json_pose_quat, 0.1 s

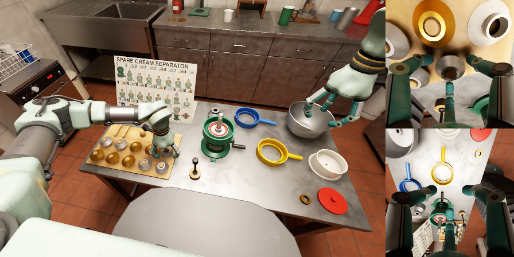R 504 -300 1070, 0 0 -100, -89 45 0, 53, tips 0 -35 147, 30 17 146, -30 18 147. L 454 198 792, 0 -1 -100, 98 21 0, 68, tips 0 42 147, 37 -20 146, -36 -21 147. Base. Head 11 50. Camera 102 14 1410, 63 12 -77, 19 -98 0
{"right": {"position": [0.504, -0.300, 1.070], "rotation": [0.002, -0.524, 0.851, 0.000], "gripper": 0.053, "thumb": [0.000, -0.035, 0.147], "index": [0.030, 0.017, 0.146], "middle": [-0.030, 0.018, 0.147]}, "left": {"position": [0.454, 0.198, 0.792], "rotation": [0.002, 0.628, 0.778, -0.002], "gripper": 0.068, "thumb": [0.000, 0.042, 0.147], "index": [0.037, -0.020, 0.146], "middle": [-0.036, -0.021, 0.147]}, "base": [0.000, 0.000, 0.000], "head": [0.187, 0.874]}

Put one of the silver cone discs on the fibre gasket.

{"right": {"position": [0.504, -0.299, 1.070], "thumb": [0.000, -0.034, 0.147], "middle": [-0.031, 0.017, 0.146]}, "left": {"position": [0.454, 0.199, 0.792], "gripper": 0.065, "thumb": [0.000, 0.039, 0.147], "index": [0.034, -0.019, 0.147], "middle": [-0.033, -0.020, 0.147]}}
